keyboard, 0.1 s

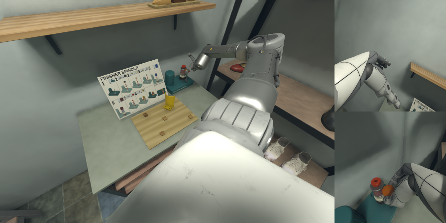R 169 515 854, -49 79 37, 63 3 78, 20, tips 14 25 134, 17 74 135, 7 48 68, -11 46 60. L -425 115 109, 8 43 90, 95 23 -20, 104, tips 9 10 133, 25 -112 135, 6 -113 135, -11 -113 131. Base. Head -53 50. Camera 676, 0 77 63, 100 0 0

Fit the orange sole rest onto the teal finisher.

R> f4 x15
